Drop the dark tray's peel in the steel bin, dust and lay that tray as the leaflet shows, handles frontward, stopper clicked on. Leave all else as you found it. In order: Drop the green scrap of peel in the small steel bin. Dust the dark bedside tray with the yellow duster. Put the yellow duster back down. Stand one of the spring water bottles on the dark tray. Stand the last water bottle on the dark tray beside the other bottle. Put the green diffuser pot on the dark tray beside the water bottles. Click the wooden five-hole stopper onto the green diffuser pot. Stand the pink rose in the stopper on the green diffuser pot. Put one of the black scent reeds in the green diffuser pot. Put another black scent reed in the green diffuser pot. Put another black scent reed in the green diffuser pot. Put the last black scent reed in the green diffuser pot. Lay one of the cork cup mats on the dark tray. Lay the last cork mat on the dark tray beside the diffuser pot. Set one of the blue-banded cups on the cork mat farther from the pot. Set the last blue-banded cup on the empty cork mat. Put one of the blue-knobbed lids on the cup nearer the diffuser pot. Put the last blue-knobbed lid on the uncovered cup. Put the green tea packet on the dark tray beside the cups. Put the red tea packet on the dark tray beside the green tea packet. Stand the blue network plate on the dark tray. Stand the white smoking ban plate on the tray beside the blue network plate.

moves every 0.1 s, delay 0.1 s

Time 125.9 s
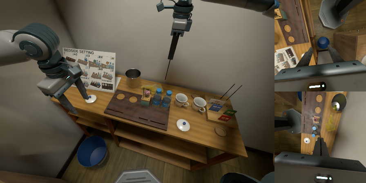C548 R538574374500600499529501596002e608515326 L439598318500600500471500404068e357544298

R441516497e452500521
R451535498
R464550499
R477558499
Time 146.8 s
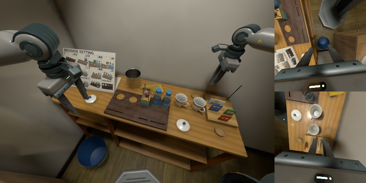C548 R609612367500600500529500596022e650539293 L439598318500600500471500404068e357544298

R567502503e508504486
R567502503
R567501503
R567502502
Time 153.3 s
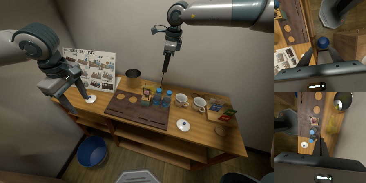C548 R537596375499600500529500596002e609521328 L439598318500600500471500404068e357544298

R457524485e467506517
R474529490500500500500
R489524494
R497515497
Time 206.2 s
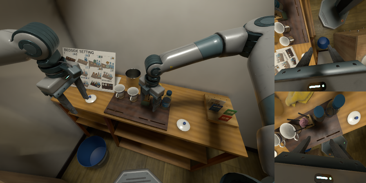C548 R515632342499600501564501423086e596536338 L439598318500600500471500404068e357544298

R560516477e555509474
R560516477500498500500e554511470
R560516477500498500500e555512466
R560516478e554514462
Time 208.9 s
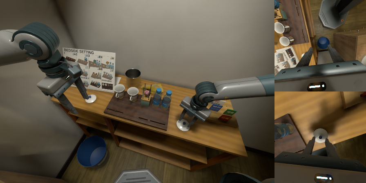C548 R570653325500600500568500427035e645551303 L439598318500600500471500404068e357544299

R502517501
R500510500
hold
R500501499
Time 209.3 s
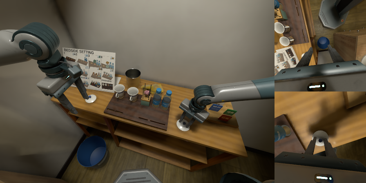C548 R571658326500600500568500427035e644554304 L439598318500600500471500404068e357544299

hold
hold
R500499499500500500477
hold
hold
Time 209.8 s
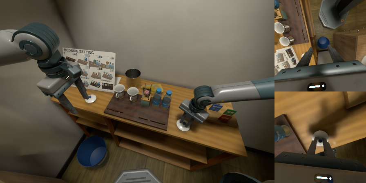C548 R571659326500600500568500427016e644555304 L439598318500600500471500404068e357544299

hold
R498494500
R496484500500500500496
R487474503e493486509
R473466506e483482521
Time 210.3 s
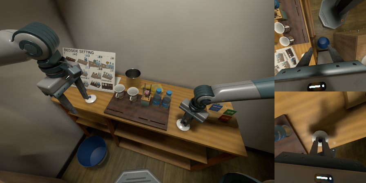C548 R570657326500600500568500427016e644554304 L439598318500600500471500404068e357544299

R459464510e471480534
R448465512e459481543
R442469513e453480546
R440473514e449482545
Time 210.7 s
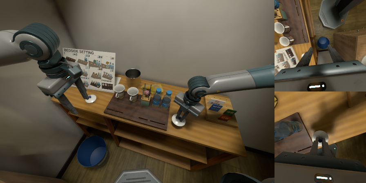C548 R561648329500600500568500427016e636548313 L439598318500600500471500404068e357544299

R439475515e447483542
R438477515e444486539
R438478515e444488535
R438479514e441489532
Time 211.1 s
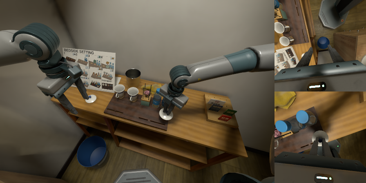C548 R539638334500600500568500427016e619542327 L439598318500600500471500404068e357544298

R438479515e441489528
R438478516e442488524
R439478518e444489520
R441478522e444492517
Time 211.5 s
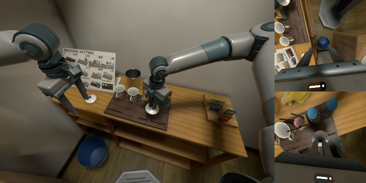C548 R519631340501600500568499427016e599538337 L439598318500600500471500404068e358544298

R444478527e447494514
R449479533e450495511
R458480542e458497508
R472482551e469499505
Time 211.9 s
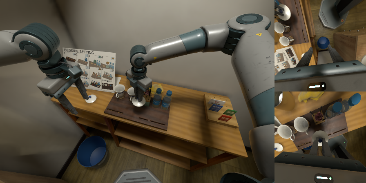C548 R499624348501600499568499427016e581535342 L439598318500600500471500404068e358544298

R485490556e478505504
R496503557e484513504
R501515547e488518504
R503524531e490520504
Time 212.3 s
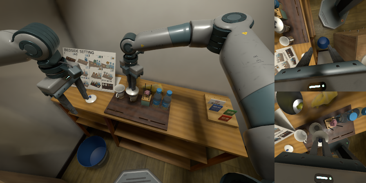C548 R492620366500600499568499427016e572536344 L439598318500600500471500404068e358544298

R502522515
hold
R501505500
hold
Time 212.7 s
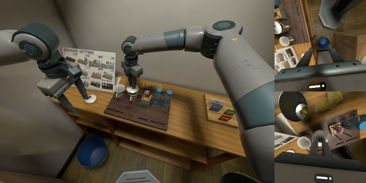C548 R492627374500600499568499427016e569541344 L439598317500600500471500404068e358544298

hold
hold
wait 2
R502499499
R503499499
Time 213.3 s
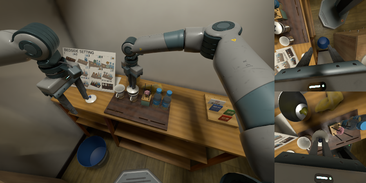C548 R492628374500600500568500427016e569541345 L439598317500600500471500404068e358544298

hold
hold
hold
hold
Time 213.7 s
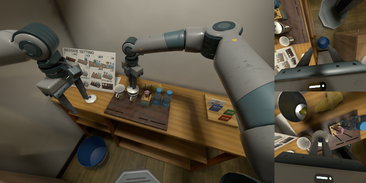C548 R492628374500600500568500427016e570541345 L439598317500600500471500404068e358544298

R501500499
R501502499
R501504499
R501506499
R501506499
R501506499
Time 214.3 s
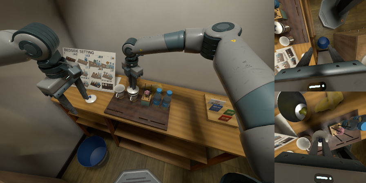C548 R492629374500600500568500427016e570542345 L439598318500600500471500404068e358544298

R501506499
R501506499
R501506499
R501505499
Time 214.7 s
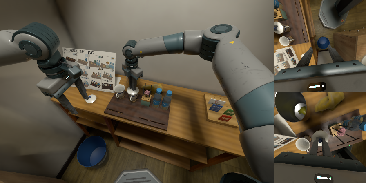C548 R492632374500600500568500427016e569543345 L439598317500600500471500404068e358544298

hold
R501501498
hold
hold
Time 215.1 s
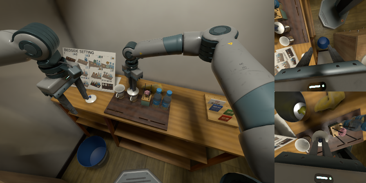C548 R492633374500600500568500427016e569544345 L439598317500600500471500404068e358544298

hold
R501499499500500501514
hold
hold
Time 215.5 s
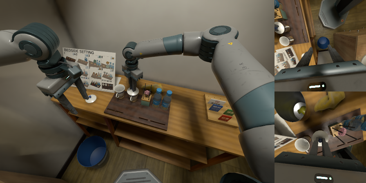C548 R492634374500600500568500427016e569544345 L439598318500600500471500404068e358544298

hold
hold
hold
R501489499 L497505506500500500468
R502478499 L493512515
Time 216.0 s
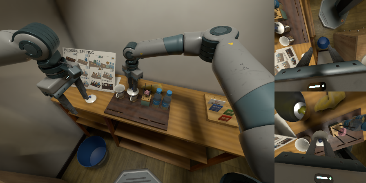C548 R492633374499600500568500427030e570544345 L439598318500600500471500404068e358544298

R504461497 L487522526
R508449493 L483529535
R515444486 L480534541
R523445479 L478536545
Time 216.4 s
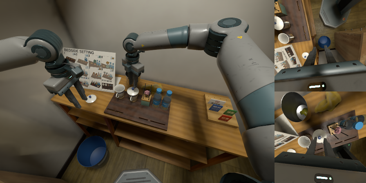C548 R494621373499600500568501427030e572538344 L434606327501600499471499404036e356549297

R534454472 L478538546
R542464466 L477539546
R548475462 L477539546
R551481459499500499500e550484480 L477538547
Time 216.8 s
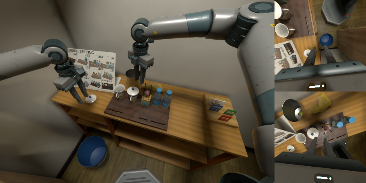C548 R504606364499600501568501427030e584528340 L427619342501600499471499404036e356556296

R552486458 L477539547
R553489458 L477539546
R553492458 L477539546e512515512
R553493458 L478539546
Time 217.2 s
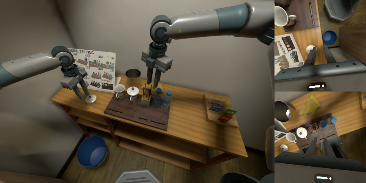C548 R519602353499600501568501427030e601523333 L419630356501600499471499404036e357563298

R553494458 L478538545
R553494458 L480536543
R553494459 L482530536
R550495460 L487523527
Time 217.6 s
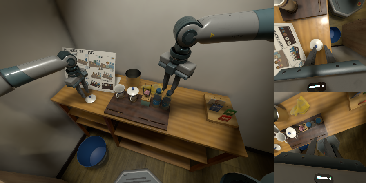C548 R538599338499600501568501427030e619523322 L411645373501600499471499404036e362568302

R542495466e539504466 L492513517
R532496474 L497506508
R519498484
R509499492
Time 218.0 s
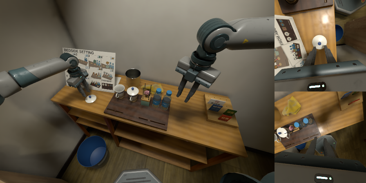C548 R551598327499600500568501427030e634525310 L408650378500600499471499404036e365571305

hold
hold
hold
hold
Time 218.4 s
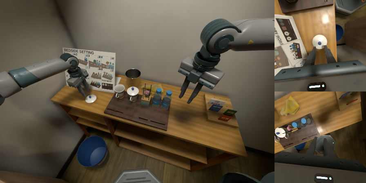C548 R553598326500600500568500427030e636525308 L408650379500600500471500404036e365571305

hold
hold
R499499499 L502498499
hold
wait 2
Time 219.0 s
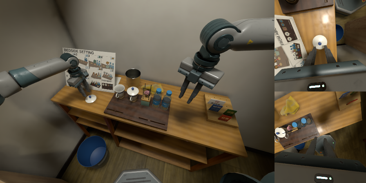C548 R553598326500600500568500427030e635525308 L408650379500600500471500404036e365571305

hold
L505502498
L509507497
L511515496
L509521496
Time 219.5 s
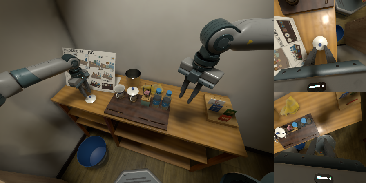C548 R553598326500600500568500427030e635525308 L410650378500600500471500404036e366571306

L506521497
L503518498
L501510499
hold
